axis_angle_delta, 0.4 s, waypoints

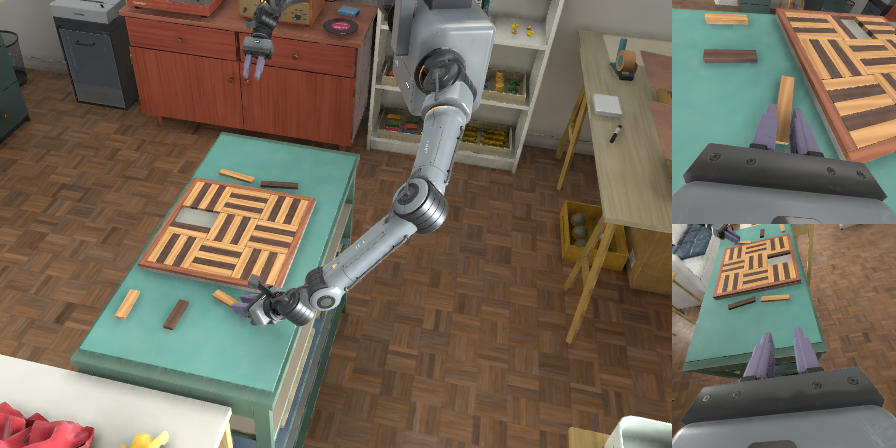R 499 -368 217, 30 76 -57, 93 -36 0, 29. L 574 471 34, 62 -58 -54, -68 -73 0, 22. Base. Camera 533 1510 1234, -13 -73 -67, -99 15 4

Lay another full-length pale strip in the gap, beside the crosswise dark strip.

right position: 0.0 0.0 0.0
left position: 0.3 -1.2 4.8; rotation: 0.08 -0.09 0.99 0.8; gripper: 1.6
base: 0.0 0.0 0.0
